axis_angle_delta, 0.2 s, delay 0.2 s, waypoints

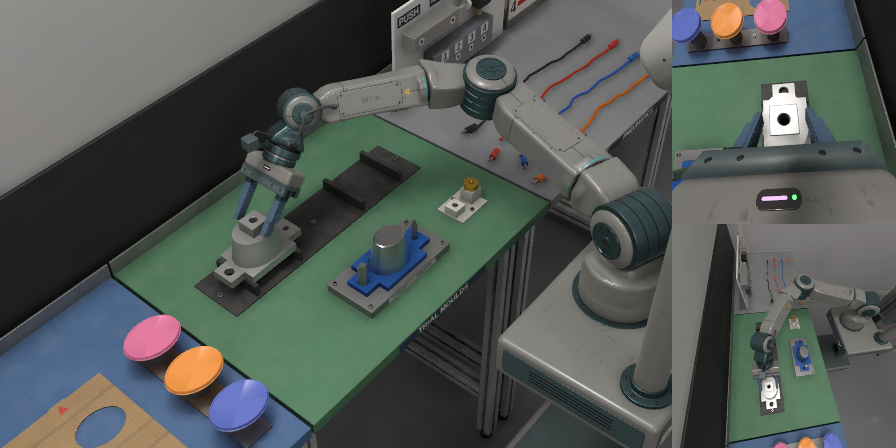R 641 329 120, 0 64 -77, 100 -1 0, 60. Base. Camera -370 1121 1307, 51 -51 -69, -74 -67 -6

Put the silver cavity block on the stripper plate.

position: 0.0 0.0 0.0; rotation: -0.74 -0.42 -0.53 0.7; gripper: 2.9
base: 0.0 0.0 0.0
